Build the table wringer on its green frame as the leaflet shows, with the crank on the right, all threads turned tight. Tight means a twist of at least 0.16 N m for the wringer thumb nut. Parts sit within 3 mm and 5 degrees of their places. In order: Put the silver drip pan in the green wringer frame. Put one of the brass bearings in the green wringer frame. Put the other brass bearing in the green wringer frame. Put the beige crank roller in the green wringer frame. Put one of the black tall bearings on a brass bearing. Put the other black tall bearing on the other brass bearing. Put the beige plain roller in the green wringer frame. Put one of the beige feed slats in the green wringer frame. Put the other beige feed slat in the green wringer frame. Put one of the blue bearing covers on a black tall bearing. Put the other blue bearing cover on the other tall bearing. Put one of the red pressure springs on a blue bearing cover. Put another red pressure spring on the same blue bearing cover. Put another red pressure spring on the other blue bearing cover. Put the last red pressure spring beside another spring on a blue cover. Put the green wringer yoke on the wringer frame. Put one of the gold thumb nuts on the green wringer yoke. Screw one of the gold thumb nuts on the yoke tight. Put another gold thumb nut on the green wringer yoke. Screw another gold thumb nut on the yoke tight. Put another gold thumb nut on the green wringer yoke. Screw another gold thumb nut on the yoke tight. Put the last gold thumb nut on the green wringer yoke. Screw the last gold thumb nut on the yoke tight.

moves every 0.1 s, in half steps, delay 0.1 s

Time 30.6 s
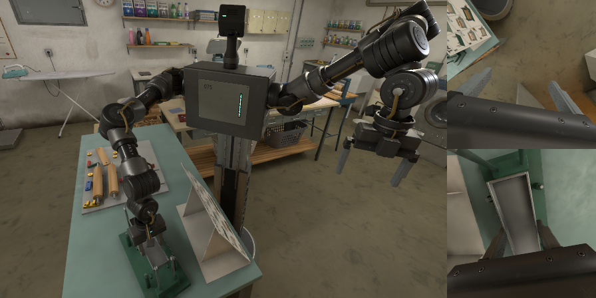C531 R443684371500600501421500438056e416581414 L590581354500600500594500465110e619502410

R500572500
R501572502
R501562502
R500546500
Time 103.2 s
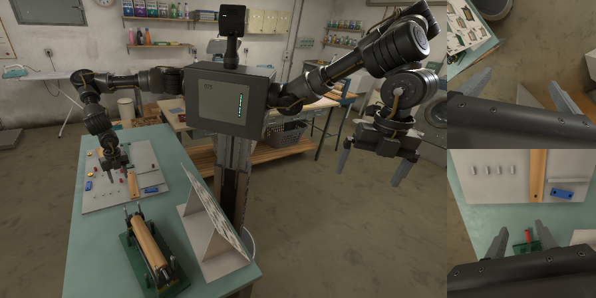C531 R382671453500600500579500562052e352571492 L590581354500600500594500465110e619502410

R418528610500502500500
R416528611
R417528612
R417528612
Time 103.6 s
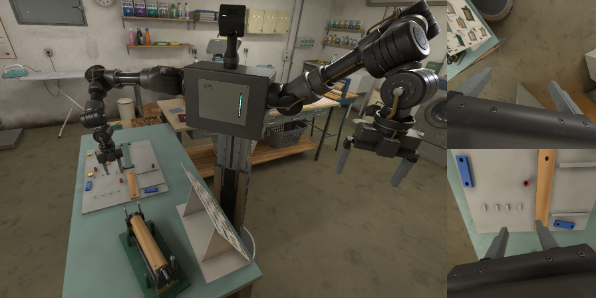C531 R366677474501600500579499561052e353572520 L590581354500600500594500465110e619502410

R418528610
R418528610e530496581
R418528610e531500570
R416528611e519494549
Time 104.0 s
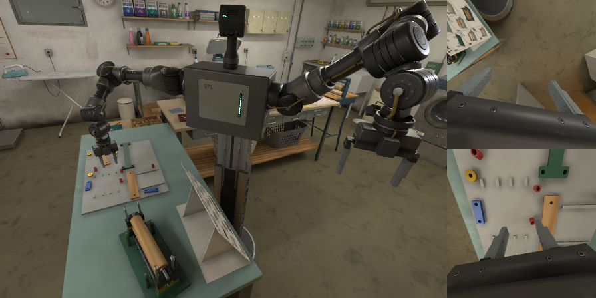C531 R350682496501600500579499561052e358571538 L590581354500600500594500465110e619502410

R416528611
R419530612
R416528611e496492495
R416528611e488494472
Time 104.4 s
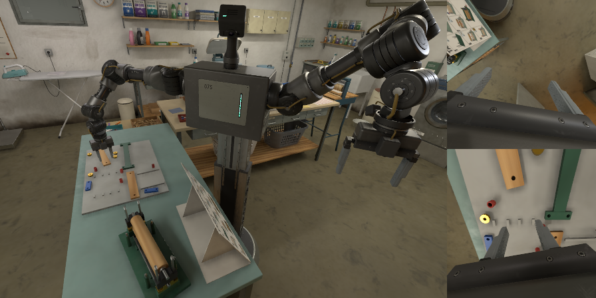C531 R334688518501600500579499561052e361570545 L590581355500600500594500465110e619502410

R415526609e481506458
R420526603e482526453
R427526597
R442520580
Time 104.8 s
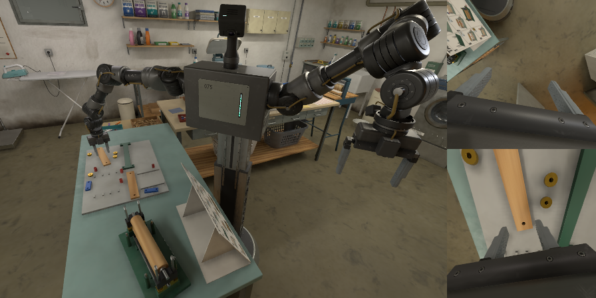C531 R318693539501600500579499561052e358571538 L590581354500600500594500465110e619502410

R457514559e500554479
R480508531e501536496
hold
R499502504
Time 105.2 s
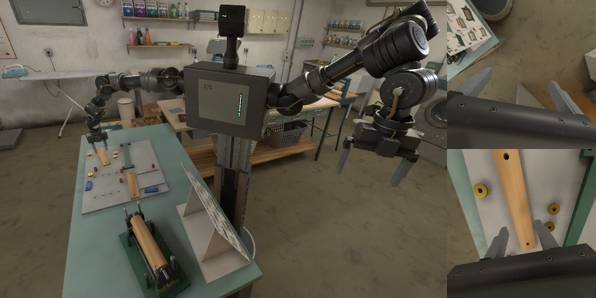C531 R310696550501600500579499561052e357581532 L590581354500600500594500465110e619502410

hold
hold
R487508512
R476518526
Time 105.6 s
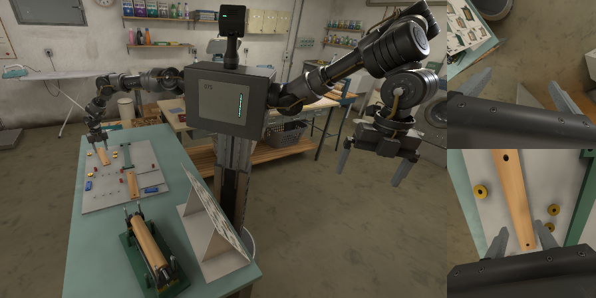C531 R310696550501600500579500561052e357581532 L590581354500600500594500465110e619502410

R474526533500500500500
R477526528
R477524528501500502500e552612526
R483524526e549604502
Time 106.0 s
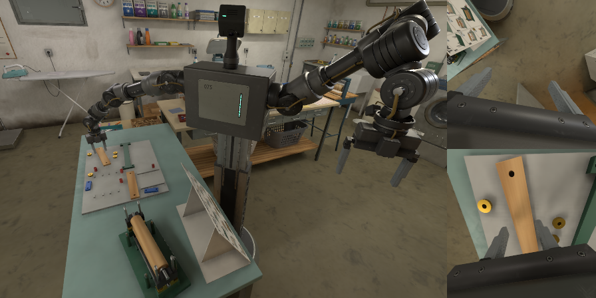C531 R305701555501600500579499561052e361596534 L590581354500600500594500465110e619502410

R495518518e530568489
R505510503e509528487
R502502499500500500500e503506495
hold
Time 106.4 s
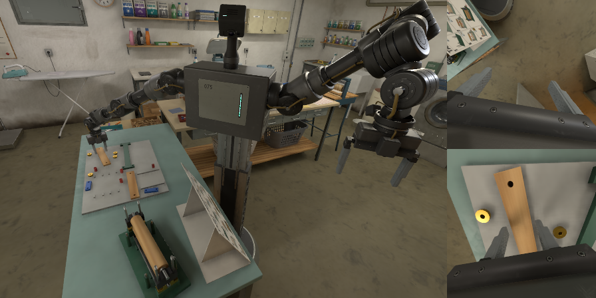C531 R304704558500600500579500561052e368611534 L590581354500600500594500465110e619502410

hold
hold
hold
hold
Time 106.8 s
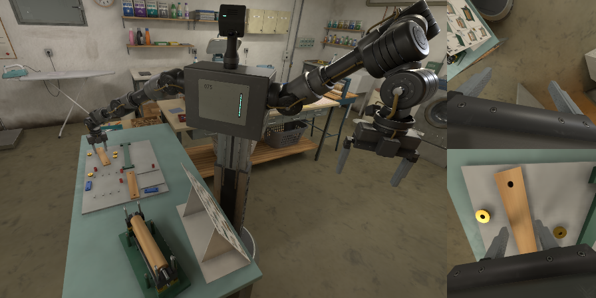C531 R304704558500600500580500561052e368611534 L590581355500600500594500465110e619502410

hold
R499500498e496492499
Re496490499
hold
hold
